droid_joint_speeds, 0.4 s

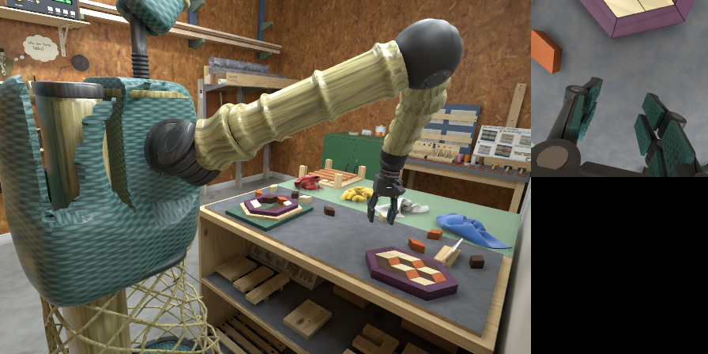R joints 142 54 16 108 -66 -56 -10, 671 -458 114, 1 5 -100, -60 80 3, 54. Torso joints 595. Base. Camera -304 -841 508, 69 68 -27, 71 -70 4

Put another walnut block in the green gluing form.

[-0.13, 0.11, 0.00, -0.58, 0.14, -0.21, -0.24, 0.52, 0.000, 0.000, 0.000, 0.000]
